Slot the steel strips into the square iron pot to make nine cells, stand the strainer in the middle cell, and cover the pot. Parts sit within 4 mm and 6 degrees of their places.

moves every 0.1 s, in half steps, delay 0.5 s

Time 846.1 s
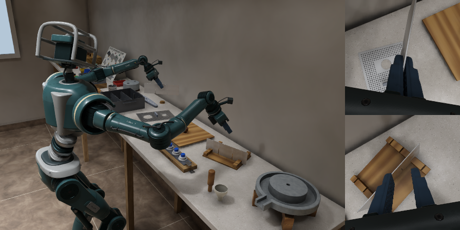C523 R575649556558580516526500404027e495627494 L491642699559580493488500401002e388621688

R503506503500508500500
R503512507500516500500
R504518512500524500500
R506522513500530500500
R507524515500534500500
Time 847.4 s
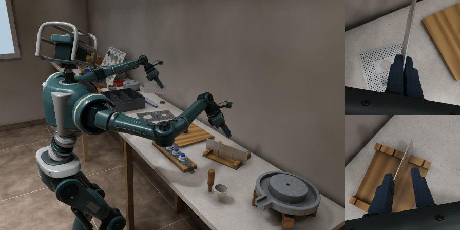C523 R578657561560580492486500401027e500630509 L491642699559580493488500401002e388621688

R503518516500532500500
R503514513500528500500
R502510509500520500500
R501506504502510499500e502490519
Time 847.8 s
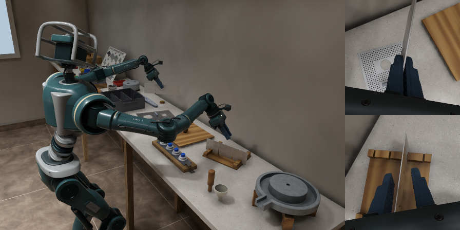C523 R579663564555580476460500408027e502632522 L491642699559580493488500401002e388621688

hold
R500498500500500500500
hold
hold
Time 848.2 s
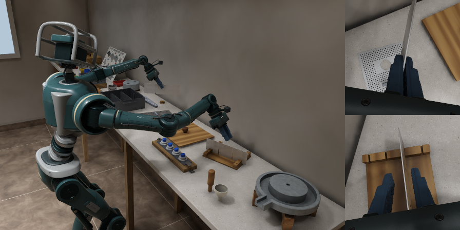C523 R580666567548580464441500420027e502631534 L491642699559580493488500401002e388621688

R500520500
R499540498
R497554500
R498554501
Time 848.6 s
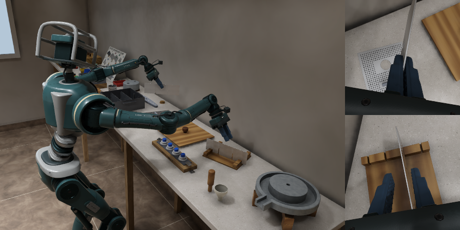C523 R580667568548580463438500421027e502630534 L491642699559580493488500401002e388621688

R498546501
R500534500
R500518500
hold
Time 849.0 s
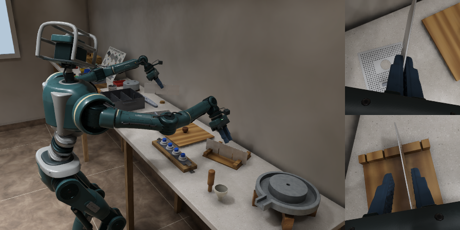C523 R580672568547580463438500421027e502633534 L491642699559580493488500401002e388621688

hold
hold
R499500498498500501473
hold
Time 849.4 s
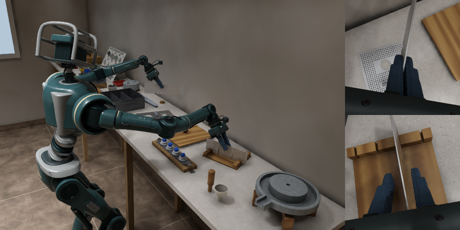C523 R580681568547580463438500421027e501637535 L491642699559580493488500401002e388621688

hold
hold
hold
hold
R500486500 L489500506500498500500
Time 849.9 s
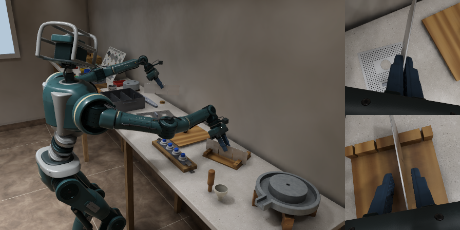C523 R580682568547580462438499421020e501637535 L491642699559580493488500401002e388621688

R500464500 L469502519500492500500
R498436501 L448506537500488500500
R497412503 L431508548500484500500
R492406509502496499500 L419510555500480500500
